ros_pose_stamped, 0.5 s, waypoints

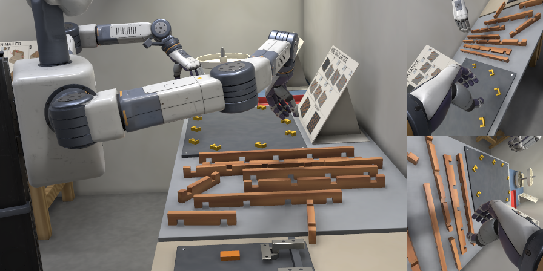R 674 16 175, 42 -17 -89, -23 93 -29, 38, tips 15 20 125, 21 73 125, 4 73 125, -12 74 122, -27 76 110. L 485 395 194, 0 0 -100, -62 79 0, 42, tips 15 -18 125, 21 -75 126, 4 -75 125, -12 -76 122, -28 -78 109. Base. Camera -3 -1363 598, 28 91 -30, 95 -31 -6
right_pose: {position: {x: 0.6742, y: 0.0155, z: 0.1753}, orientation: {x: -0.145, y: 0.962, z: -0.118, w: 0.200}}
right_gripper: {position: 0.0378}
right_thumb: {thumb_x: 0.0151, thumb_y: 0.0205, thumb_z: 0.1245}
right_index: {index_x: 0.0210, index_y: 0.0732, index_z: 0.1253}
right_middle: {middle_x: 0.0041, middle_y: 0.0732, middle_z: 0.1254}
right_ring: {ring_x: -0.0125, ring_y: 0.0739, ring_z: 0.1218}
right_little: {little_x: -0.0271, little_y: 0.0758, little_z: 0.1095}
left_pose: {position: {x: 0.4848, y: 0.3949, z: 0.1937}, orientation: {x: -0.327, y: 0.945, z: 0.000, w: 0.002}}
left_gripper: {position: 0.0415}
left_thumb: {thumb_x: 0.0146, thumb_y: -0.0184, thumb_z: 0.1245}
left_index: {index_x: 0.0214, index_y: -0.0748, index_z: 0.1257}
left_middle: {middle_x: 0.0039, middle_y: -0.0750, middle_z: 0.1254}
left_ring: {ring_x: -0.0125, ring_y: -0.0755, ring_z: 0.1218}
left_little: {little_x: -0.0276, little_y: -0.0776, little_z: 0.1095}
base: {forward: 0.0000, left: 0.0000, turn_left: 0.000}

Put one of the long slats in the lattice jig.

right_pose: {position: {x: 0.6640, y: 0.0234, z: 0.1749}, orientation: {x: 0.097, y: 0.994, z: -0.027, w: 0.053}}
right_gripper: {position: 0.0376}
right_thumb: {thumb_x: 0.0150, thumb_y: 0.0202, thumb_z: 0.1246}
right_index: {index_x: 0.0209, index_y: 0.0728, index_z: 0.1254}
right_ring: {ring_x: -0.0125, ring_y: 0.0738, ring_z: 0.1218}
left_pose: {position: {x: 0.4848, y: 0.3949, z: 0.1936}, orientation: {x: -0.327, y: 0.945, z: 0.000, w: 0.002}}
left_gripper: {position: 0.0417}
left_thumb: {thumb_x: 0.0147, thumb_y: -0.0182, thumb_z: 0.1245}
left_index: {index_x: 0.0213, index_y: -0.0749, index_z: 0.1257}
left_little: {little_x: -0.0276, little_y: -0.0778, little_z: 0.1095}
base: {forward: 0.0000, left: 0.0000, turn_left: -0.001}
